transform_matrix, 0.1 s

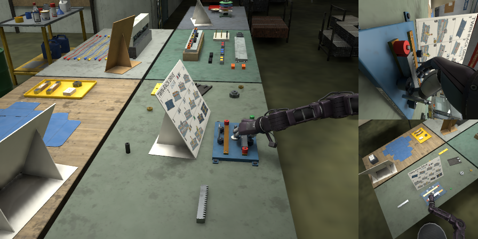R 606 -243 46, 23 -64 -74, 96 28 6, 31, tips 12 17 104, 20 61 105, 5 62 105, -8 33 54, -18 33 49. Base. Camera 373 934 739, 36 -81 -46, -92 -40 -2
matrix: -0.162 0.959 0.231 0.606 0.721 0.275 -0.636 -0.243 -0.674 0.064 -0.736 0.046; gripper: 0.031; thumb: 0.012 0.017 0.104; index: 0.020 0.061 0.105; middle: 0.005 0.062 0.105; ring: -0.008 0.033 0.054; little: -0.018 0.033 0.049
base: 0.000 0.000 0.000

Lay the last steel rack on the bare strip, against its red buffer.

matrix: -0.168 0.960 0.226 0.606 0.737 0.274 -0.618 -0.244 -0.654 0.063 -0.754 0.048; gripper: 0.039; thumb: 0.013 0.013 0.105; index: 0.020 0.065 0.105; middle: 0.005 0.065 0.105; ring: -0.008 0.033 0.055; little: -0.017 0.033 0.050
